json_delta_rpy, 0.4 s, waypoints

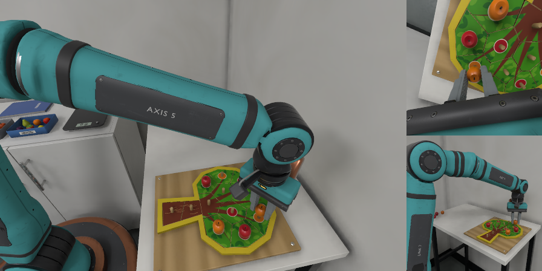R 562 -398 54, 0 0 -100, -15 99 0, 25. Base. Camera 299 -536 483, 48 64 -60, 78 -62 -4

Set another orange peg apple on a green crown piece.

{"arm": {"position": {"x": 0.1, "y": 2.1, "z": -1.9}, "rotation": {"roll": -0.1, "pitch": 0.0, "yaw": 0.0}, "grip": 0.00}, "base": {"forward": 0.1, "left": 0.1, "turn_left": 0.0}}
